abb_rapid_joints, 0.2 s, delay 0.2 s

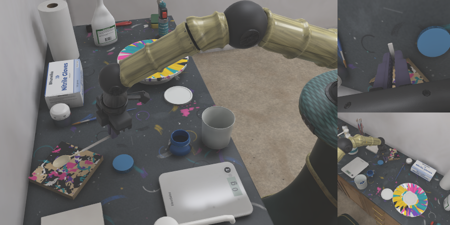R joints 1 62 -8 59 -4 51 -28, 735 -92 961, 13 -19 -97, -41 88 -22, 6. Torso joints 743. Camera 701 556 1622, -15 -72 -68, -98 21 -1
MoveAbsJ [0.8,62.0,-8.4,58.8,-3.5,51.1,-27.5], vmax, fine, tool0;
g_MoveTo 6.1;
Set_torso [743.4];

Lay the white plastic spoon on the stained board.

MoveAbsJ [2.0,70.8,-6.9,46.2,-2.2,52.9,-27.2], vmax, fine, tool0;
g_MoveTo 5.9;
